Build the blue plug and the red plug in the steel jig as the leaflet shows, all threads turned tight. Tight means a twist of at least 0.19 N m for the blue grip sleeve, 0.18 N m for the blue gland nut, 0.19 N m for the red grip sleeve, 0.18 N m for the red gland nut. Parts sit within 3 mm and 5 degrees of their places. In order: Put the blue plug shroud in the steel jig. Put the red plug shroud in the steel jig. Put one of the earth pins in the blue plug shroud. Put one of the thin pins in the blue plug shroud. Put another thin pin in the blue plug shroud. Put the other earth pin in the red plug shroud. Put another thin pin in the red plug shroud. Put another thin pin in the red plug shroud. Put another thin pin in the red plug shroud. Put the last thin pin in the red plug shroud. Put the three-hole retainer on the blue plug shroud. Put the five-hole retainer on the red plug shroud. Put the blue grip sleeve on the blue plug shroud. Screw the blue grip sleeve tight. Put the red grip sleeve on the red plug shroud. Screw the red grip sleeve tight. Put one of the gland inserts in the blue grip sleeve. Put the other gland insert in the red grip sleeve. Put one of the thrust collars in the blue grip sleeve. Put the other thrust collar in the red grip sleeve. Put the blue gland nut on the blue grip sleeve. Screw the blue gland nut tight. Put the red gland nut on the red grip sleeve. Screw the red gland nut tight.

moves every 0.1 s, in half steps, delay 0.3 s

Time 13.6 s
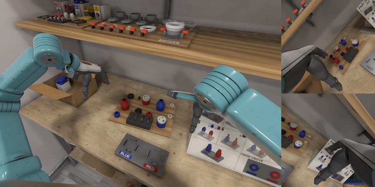C541 R548590322500600500555500583096t515488623i521606624m504606625e577566247 L455588358500600500445500417096t515512623i521394624m504394625e382581327

hold
R502494496502498500500 L510504493
R503486488504498502500 L527510482
R505474478508496504500 L543514473
R506464468512494505500 L552516469
R508460465514494505500 L548516471
R508464467514494505500 L535512478
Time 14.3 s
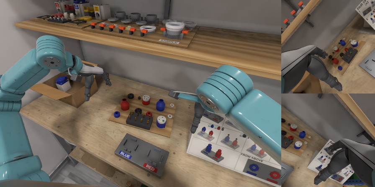C541 R548587320499600503554498584096t515488623i521606624m504606625e579566244 L459589355500600500445500417096t515512623i521394624m504394625e384580328

R507474476510496503500 L517506489
R503484486506498502500
R502492494504498500500 L500500500
hold
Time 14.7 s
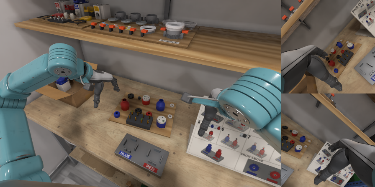C541 R550580314495599513550491586096t515488623i521606624m504606625e584566237 L467592350500600500445500417096t515512623i521394624m504394625e388577329

hold
R500500500
hold
R500502500 L500502500
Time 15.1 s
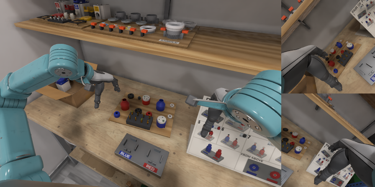C541 R550579313495599515550490586096t515488623i521606624m504606625e584566235 L467592350500600500445500417096t515512623i521394624m504394625e388577329

R500512502498500500500e504544536 L502512502500502500500e520540529
R500524502e506586566 L502524502e543582554
R502530506e502596572 L502530506e555594557
R502516502e494574560 L500516502e555574545
R498500494e492542537 Le536538528
L496496494
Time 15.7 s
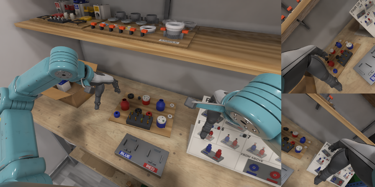C541 R550582313495599514550490586096t515488623i521606624m504606625e585579246 L467595350500600500444500417096t515512623i521394624m504394625e395591338

hold
hold
hold
B500500498
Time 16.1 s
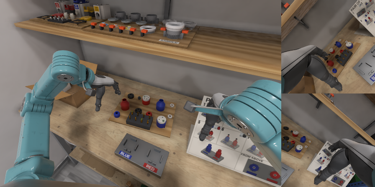C541 R550583313495599514550490586096t515488623i521606624m504606625e584584251 L467596350500600500444500417096t515512623i521394624m504394625e399596341

B499503489
B498506474
B497510458
B496513445
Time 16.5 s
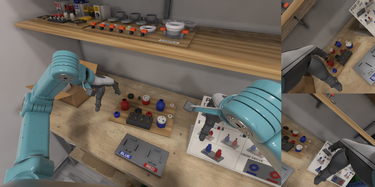C541 R550583312495599514550490586096t515488623i521606624m504606625e584584249 L467596350500600500444500417096t515512623i521394624m504394625e400596342

B495515436
L500500500 B495516432
B496516433
B496515438
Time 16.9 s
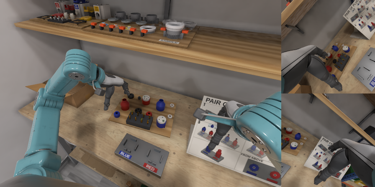C541 R557583301497599514562490578096t515488623i521606624m504606625e582584232 L481596350500600500433500426096t515512623i521394624m504394625e415596352

B496513447
B497510460
B498506475
B500502490
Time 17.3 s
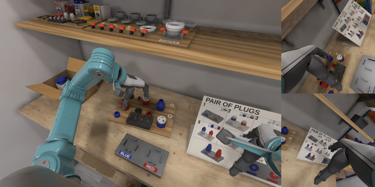C541 R565583284500599515576490565096t515488623i521606624m504606625e575584212 L499596347500600500419500441096t515512623i521394624m504394625e434595362

hold
hold
hold
hold
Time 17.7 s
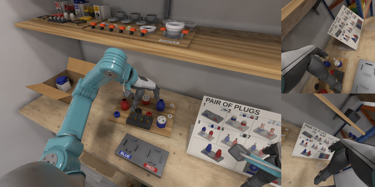C541 R567583279501599515580490560096t515488623i521606624m504606625e574584208 L505596345500600500416500446096t515512623i521394624m504394625e439595364

hold
L501502502m500501500
L509516509500502500500t500494501i500506501m500506500e489504501
L519536520500504500500t500489501i500511501m500512500e479510502
L529556532500506500500t500489501i500512501m500512500e475526504
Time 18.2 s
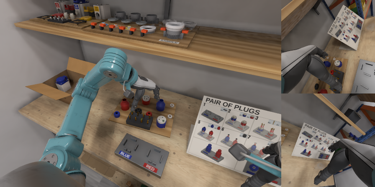C541 R567583279501599514580490560096t515488623i521606624m504606625e574584208 L505596346500600500416500446096t515512623i521394624m504394625e439596364

L538572541500508500500t500488500i500512500m500512500e482536504
L545582545500510500500t500495500i500502500m500501500e482540504
L546588547500512500500t500482500i500510500m500505500e488542504
L546590548499512498500t500497500i500503500e495544503
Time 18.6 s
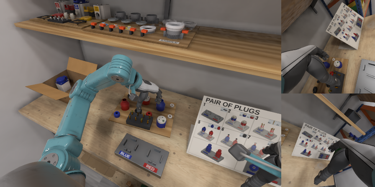C541 R567583279501599514580490560096t515488623i521606624m504606625e574584208 L511607352500600500414500449075t515499625i521409626m504408625e435600364

L547590550501512497500t500489500i500507500m500505500
L547590550502512499500t500505500i500498500m500501500
L545588545502512499500
L539582538500510500500
